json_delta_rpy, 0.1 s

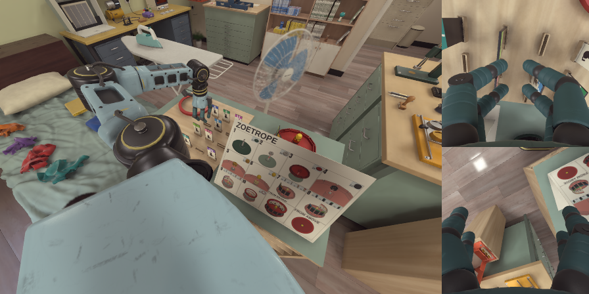R 418 -215 356, 0 0 -100, 0 100 0, 112, tips 19 -66 131, 19 66 131, -19 66 131, -19 -66 131. L 297 566 130, 0 0 -100, 81 59 0, 18, tips 18 17 131, 19 -17 131, -19 -17 131, -19 17 131. Base. Head 59 54. Camera 90 64 623, 30 50 -81, 85 -52 0

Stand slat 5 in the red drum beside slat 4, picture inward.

{"left": {"position": {"x": -6.2, "y": 2.4, "z": -1.1}, "rotation": {"roll": 0.0, "pitch": 0.0, "yaw": -1.7}}}
